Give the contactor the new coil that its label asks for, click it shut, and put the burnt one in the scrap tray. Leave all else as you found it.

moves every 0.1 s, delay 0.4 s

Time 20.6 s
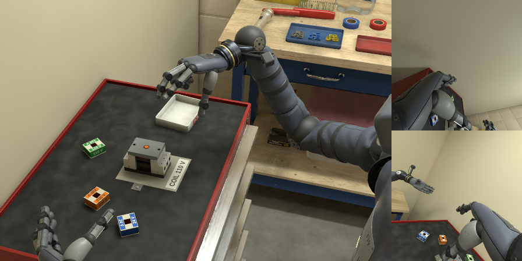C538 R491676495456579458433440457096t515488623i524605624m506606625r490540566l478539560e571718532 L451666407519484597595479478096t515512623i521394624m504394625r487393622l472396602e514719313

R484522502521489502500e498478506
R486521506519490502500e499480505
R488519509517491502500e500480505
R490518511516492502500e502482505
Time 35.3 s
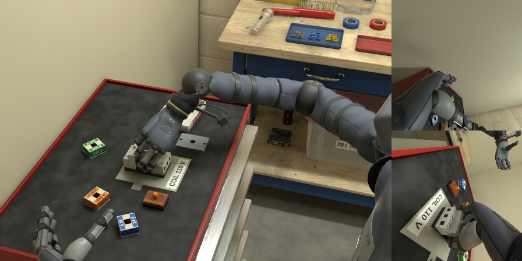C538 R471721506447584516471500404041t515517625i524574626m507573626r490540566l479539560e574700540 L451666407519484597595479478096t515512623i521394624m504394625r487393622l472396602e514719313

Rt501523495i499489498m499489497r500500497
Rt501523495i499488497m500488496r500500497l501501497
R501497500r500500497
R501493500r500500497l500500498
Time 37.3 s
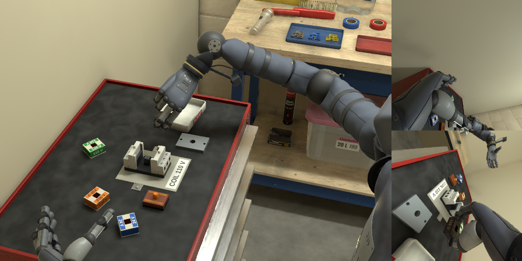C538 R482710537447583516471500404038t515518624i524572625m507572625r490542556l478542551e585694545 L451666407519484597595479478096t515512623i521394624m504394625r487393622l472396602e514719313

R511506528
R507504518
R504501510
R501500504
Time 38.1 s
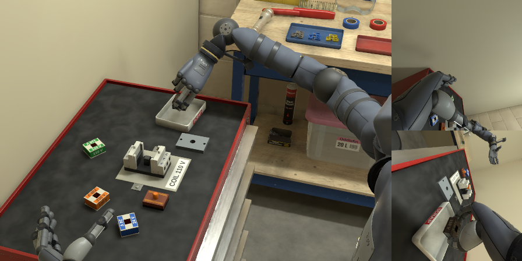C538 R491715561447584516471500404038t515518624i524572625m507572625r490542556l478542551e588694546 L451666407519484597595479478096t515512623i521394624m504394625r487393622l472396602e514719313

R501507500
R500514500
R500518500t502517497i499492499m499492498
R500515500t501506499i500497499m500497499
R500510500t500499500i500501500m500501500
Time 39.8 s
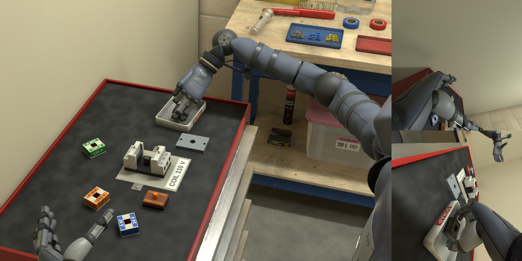C538 R491723561448584516470500405055t515511624i524581625m507582626r490541563l478540555e589697546 L451666407519484597595479478096t515512623i521394624m504394625r487393622l472396602e514719313

R466494476501511501500r500499501
R460500471500513501500l501500501
R458500471500513501500l501500501
R458500471501513501500
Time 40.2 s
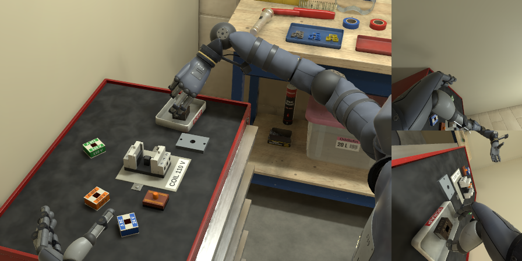C538 R487716558449584518468501405055t515511624i524581625m507582626r490541565l478540557e585694545 L451666407519484597595479478096t515512623i521394624m504394625r487393622l472396602e514719313

R458499470501513502500
R458499470501513502500
R458500471501513501500e467494483
R457500471500513501500e465493479
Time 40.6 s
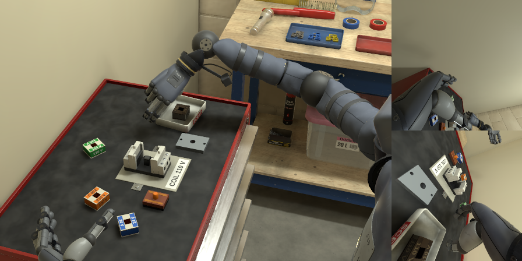C538 R470715546452583528450501413055t515511624i524581625m507582626r490540566l479540559e575695541 L451666407519484597595479478096t515512623i521394624m504394625r487393622l472396602e514719313

R458499472500513502500e464494476
R463500475501511501500e468494475
R470500479501509501500e474492478
R480499486501507501500e481496483
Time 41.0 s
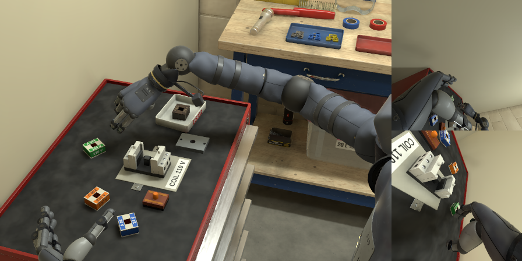C538 R452715534458582538434501425055t515511624i524581625m507582626r490540566l479540559e560693533 L451666407519484597595479478096t515512623i521394624m504394625r487393622l472396602e514719313

R488500492500504501500e488498489
R495500497500502501500
hold
hold
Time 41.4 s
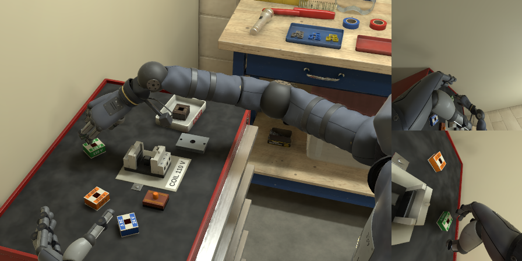C538 R437715523463582544423500436055t515511624i524581625m507582626r490540566l479540559e548690523 L451666407519484597595479478096t515512623i521394624m504394625r487393622l472396602e514719313

hold
R500505500
R500510500500500499500
R500517501
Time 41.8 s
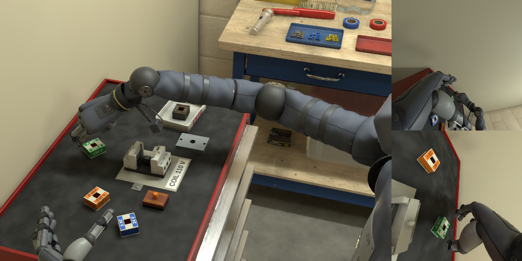C538 R435715522464581546421500438055t515511624i524581625m507582626r490540566l479540559e547690522 L451666407519484597595479478096t515512623i521394624m504394625r487393622l472396602e514719313

R500521501t500504500i499496500m500495500
R501519501t500505500i499495500
R501512500t500505500i500495500m500495500
R501506500t500504500i500495500m500495500
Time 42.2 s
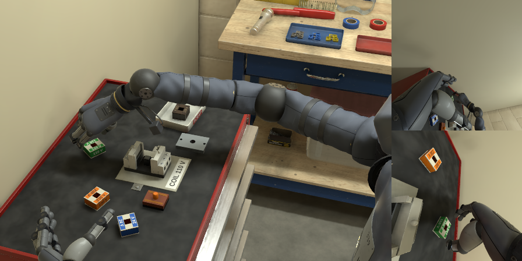C538 R435718522464582546421500438055t515511624i524581625m507582626r490540566l479540559e547692522 L451666407519484597595479478096t515512623i521394624m504394625r487393622l472396602e514719313

Rt500504500i500495500m500495500
Rt500504500i500495500m500494500
Rt500500499i500499500m500499500
Rt500509498i500497499m500496498r500500499
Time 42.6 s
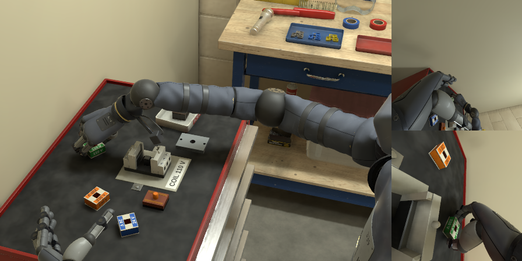C538 R435725522464582546421500438045t515516625i524576625m507576626r490540566l479540559e548695522 L451666407519484597595479478096t515512623i521394624m504394625r487393622l472396602e514719313

Rt501518497i500493498m499493497r500500497l500500498
Rt501523496i499490498m499490497
Rt501521496r500500497l501500497
R500499500t501517497i499491499r500500497
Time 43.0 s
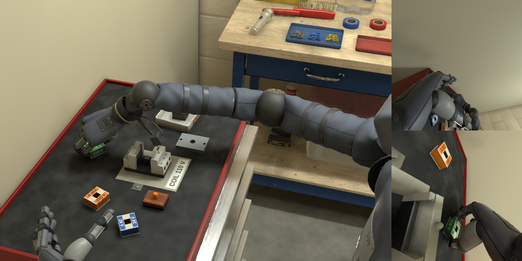C538 R435725522464582545421500438042t515516624i523573626m507573626r490540566l479540559e548695522 L451666407519484597595479478096t515512623i521394624m504394625r487393622l472396602e514719313

R500495500t501514498i500492499m500491498r500500497l501501498
R500489500r500500497l500500498
R501478499t501515497m500492498l500500498
R505470497t501516497r500501497l500500498
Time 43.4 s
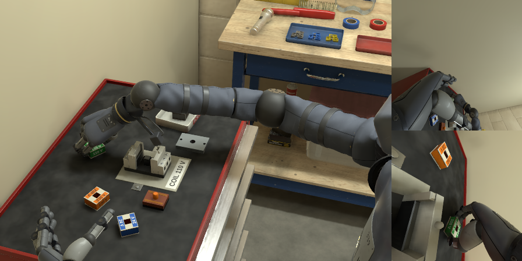C538 R435725522464582545421500438039t515519624i523573625m506573625r490540562l479540556e548695522 L451666407519484597595479478096t515512623i521394624m504394625r487393622l472396602e514719313

R512469494500498500500
R519472492500495500500t501518496i499492498m500491497l500501498
R522480492500490500500t501520496i499491498m500490497r499501499
R523488491500485500500t501522495i499490498
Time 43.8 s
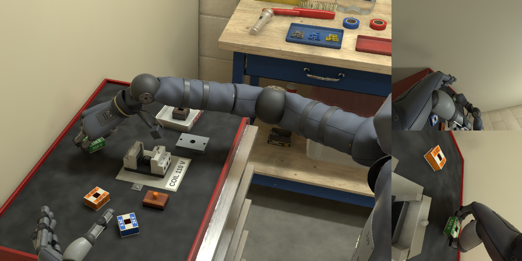C538 R435718522464582545421500438039t515518624i524572625m506572625r490540559l479540554e548692522 L451666407519484597595479478096t515512623i521394624m504394625r487393622l472396602e514719313

R527494489499483499500m499489497r500501499l500501499e519501516
R531495487499482499500r500501499e522501517
R534496486500482500500t502522495
R535497486500483500500
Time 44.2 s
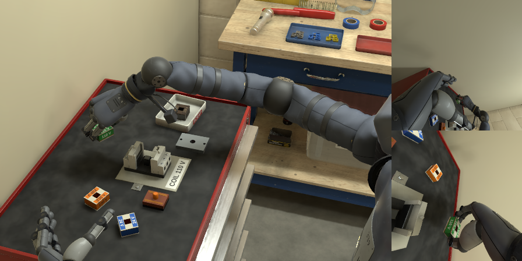C538 R445708518458581540431500427039t515519624i524572625m507572625r490541557l478541552e554690529 L451666407519484597595479478096t515512623i521394624m504394625r487393622l472396602e514719313

R534496486499483499500
R533497486499483499500
R527500488500486499500
R519504492500490499500
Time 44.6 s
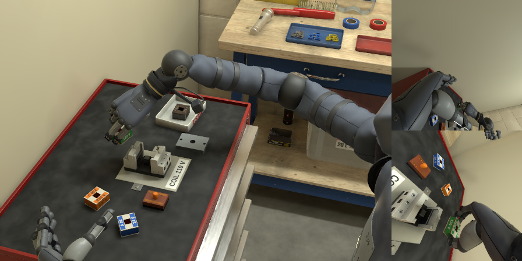C538 R459706512449581528452500412039t515519624i524572625m506572626r490542556l478542551e564691536 L451666407519484597595479478096t515512623i521394624m504394625r487393622l472396602e514719313

R510508496499495500500t501519496i499491498m500491497r500501500
R503510498t501516497i499492499
R500507499t501515497m500492497
R500502500500500499500
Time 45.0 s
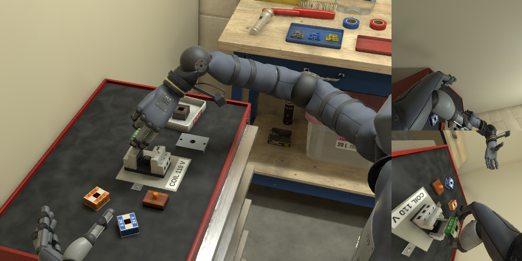C538 R470705507445582517471501404039t515519624i524572625m506572626r490542556l478542551e571693540 L451666407519484597595479478096t515512623i521394624m504394625r487393622l472396602e514719313

Ri499493498
hold
hold
R500502500500500499500
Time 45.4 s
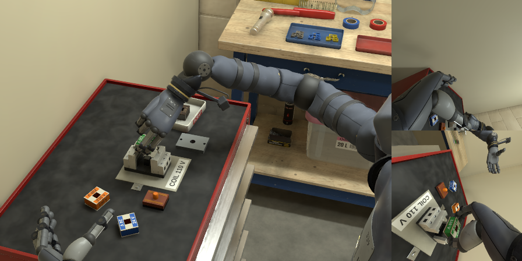C538 R471708506445582516472500404039t515518624i524572626m507572625r490543556l478542551e573695540 L451666407519484597595479478096t515512623i521394624m504394625r487393622l472396602e514719313

R500505499
R500508499499500499500
R500510500
R500512500
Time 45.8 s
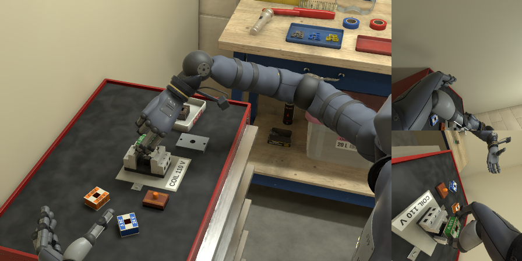C538 R471709506446582516472500404039t515518624i524572625m507572625r490543556l478542551e572695540 L451666407519484597595479478096t515512623i521394624m504394625r487393622l472396602e514719313

R500514500
R500515500e504504501
R501515500e503503501
R500513500e504503501
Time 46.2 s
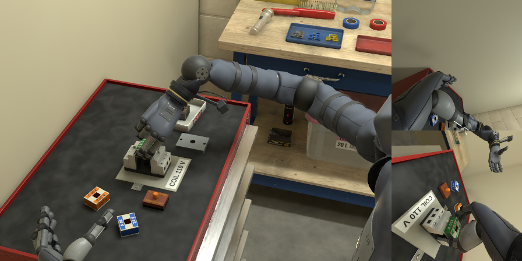C538 R471713506446583515472500404039t515518624i524572625m507572625r490543556l478542551e573697540 L451666407519484597595479478096t515512623i521394624m504394625r487393622l472396602e514719313

R500511500e502504500
R500506500
hold
hold
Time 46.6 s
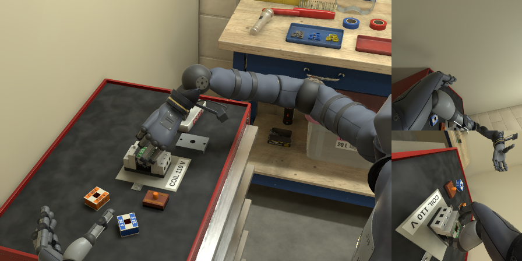C538 R471719506446583515472500404039t515518624i524572625m507572625r490543556l478542551e574699540 L451666407519484597595479478096t515512623i521394624m504394625r487393622l472396602e514719313

hold
hold
R500500500t500508499i500497500m500497499
R500501500t499500500i500499500m500499500
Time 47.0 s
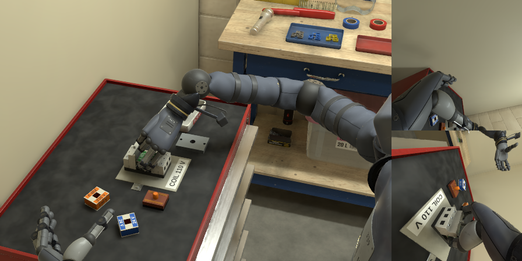C538 R471721506446583515472500404039t515518624i524572625m507572625r490543556l478542551e574699540 L451666407519484597595479478096t515512623i521394624m504394625r487393622l472396602e514719313

Rt500498500i500501500m500501500
Rt500497500i500503500m500502500
Rt500497500i500504500m500504500
Rt500495500i500507500m500508500r500499502l500499501
R501496500t500497500r500500504l501497503
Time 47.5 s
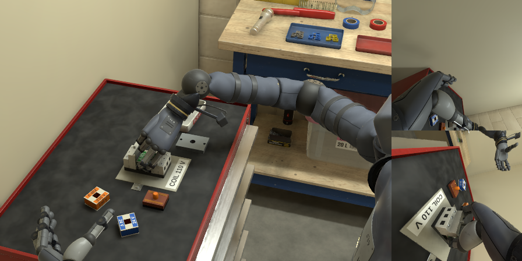C538 R471721506446583515472500404042t515516624i524573625m507573625r490543556l478542551e574699540 L451666407519484597595479478096t515512623i521394624m504394625r487393622l472396602e514719313

R501490500i500504500r500499504l500499504
R500480500m499501500r500497504l500499503
R500473498t500502500i500499500r500498506l501499506
R502470490500500499500t500507500i500497500m499497500r500499504l501499504
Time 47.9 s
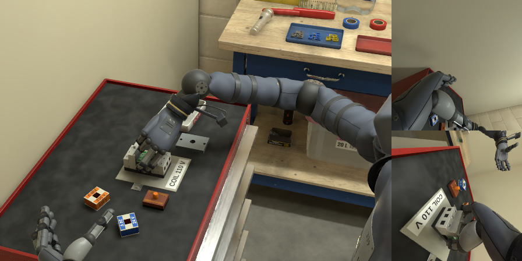C538 R471721506446583515472500404053t515512624i524580625m507581625r490542558l478540552e574699540 L451666407519484597595479478096t515512623i521394624m504394625r487393622l472396602e514719313

R504473481500501498500t500501500i500499500m500499500r500500503l501500503
R507486468499501497500t500499500m500499500l500500501
R509501459499500495500t500498500
R509508456499500495500e490499495
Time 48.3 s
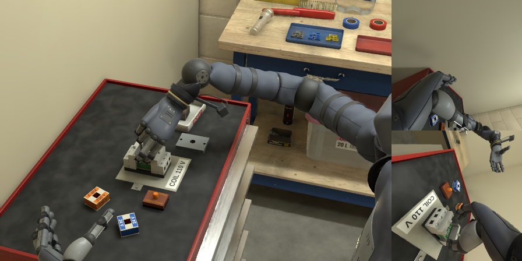C538 R471710504447583515472500404051t515514624i524580625m506581625r490540565l479539558e572695540 L451666407519484597595479478096t515512623i521394624m504394625r487393622l472396602e514719313

R508509456498500495500e490498495
R508509463498500496500e488501493
R506510471499500497500e492504495
R504511484
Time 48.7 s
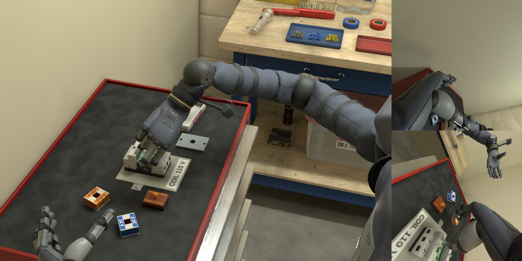C538 R475708491451586515472500404051t515514624i524580625m506580625r490540566l479539559e569694539 L451666407519484597595479478096t515512623i521394624m504394625r487393622l472396602e514719313

R501510494
R501506499
hold
hold
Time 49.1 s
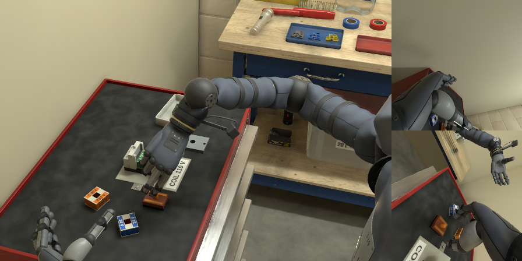C538 R478713476456589514471500404051t515514625i524580625m506580625r490540566l479539559e564694536 L451666407519484597595479478096t515512623i521394624m504394625r487393622l472396602e514719313

hold
R499505501
R499511501
R500518501500501499500
R500522500t500504500i500496500m500496500
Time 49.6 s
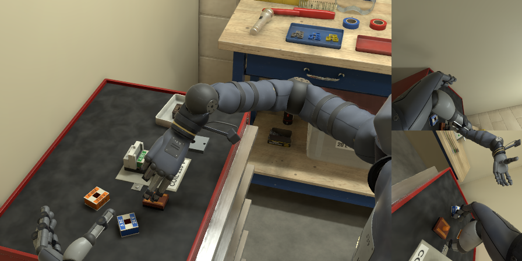C538 R478715475456589513471500404051t515514625i524580625m506580625r490540566l479539559e565695536 L451666407519484597595479478096t515512623i521394624m504394625r487393622l472396602e514719313

R500519500t500505500i500495500m500495500
R500513500t500505500i500495500m500495500
Rt500504500i500495500m500495500
Rt500504500i500495500m500495500
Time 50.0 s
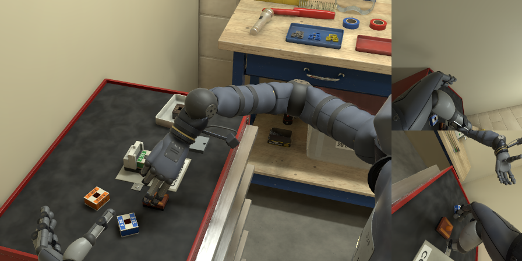C538 R478720476457589514471500404051t515514625i524580625m506580625r490540566l479539559e565698536 L451666407519484597595479478096t515512623i521394624m504394625r487393622l472396602e514719313

Rt500504500i500495500m500495500
Rt500499500i500498500m501500500
Rt500508498i499497499m500497498
R500501501t501517496i499493498m500493497r500500497l501501498
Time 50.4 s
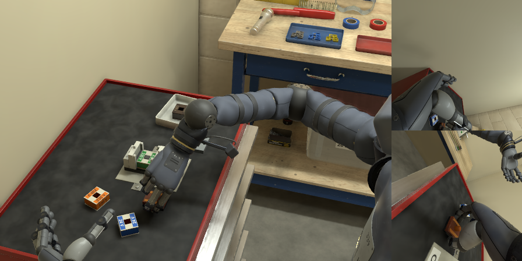C538 R478725475457589514471500404039t515519625i524573625m506573625r490540566l479539559e566700536 L451666407519484597595479478096t515512623i521394624m504394625r487393622l472396602e514719313

Rt502523494i499490498m499490497
Rt501518496i499492499m500491498r500500497l501500497
R500499500t501514497i500493499m500493498r500500497l500500498
R500495500r500500497l500500498
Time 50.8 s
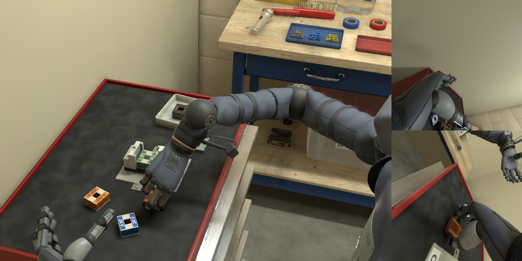C538 R478725475457589514471500404036t515520624i523572625m506572625r490540566l479539559e566700536 L451666407519484597595479478096t515512623i521394624m504394625r487393622l472396602e514719313

R500487500r500500497l500500498
R499475503r500500497l500501498
R498466509
R496465521t501516496i499492498m499492497r500501498l500501498
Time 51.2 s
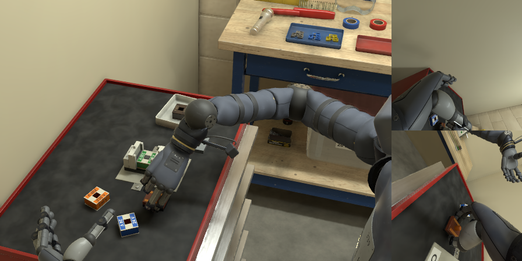C538 R478725476457589514471500404035t515521624i524572625m507572625r490540561l479539556e566700536 L451666407519484597595479478096t515512623i521394624m504394625r487393622l472396602e514719313

R494470533t501518496i499491498m499491497l500501498
R491479544500499500500t501520495i499490498m499490497
R490488550r499501499l500501499e505491504
R491495547m500490497
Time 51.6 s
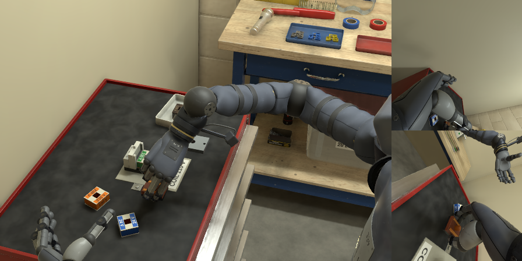C538 R477714478457589514471500404035t515521624i524572625m507572625r490540558l479540553e565694536 L451666407519484597595479478096t515512623i521394624m504394625r487393622l472396602e514719313

R493499539500500500500r500501499
R495505523
R498509509
R500507501r500502499
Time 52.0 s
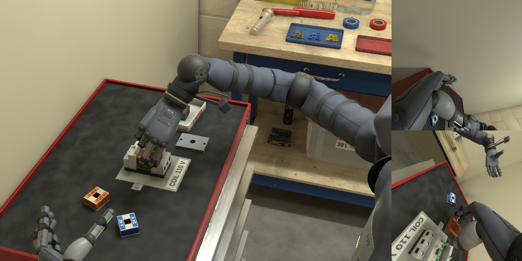C538 R473706498457589513472500404035t515521624i524571625m506571625r490541557l478542552e567691538 L451666407519484597595479478096t515512623i521394624m504394625r487393622l472396602e514719313

hold
hold
hold
R500502500499500499500
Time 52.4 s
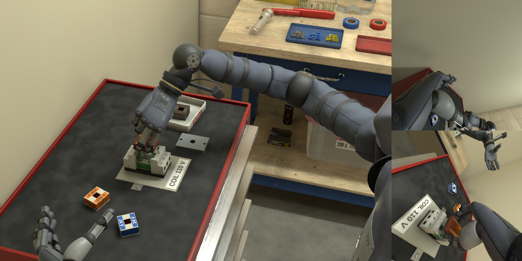C538 R471708506457589513472500404035t515521624i524571625m506571625r490542556l478542551e567692538 L451666407519484597595479478096t515512623i521394624m504394625r487393622l472396602e514719313

R499504500499499498500
R499506500
R500506500
R501508500
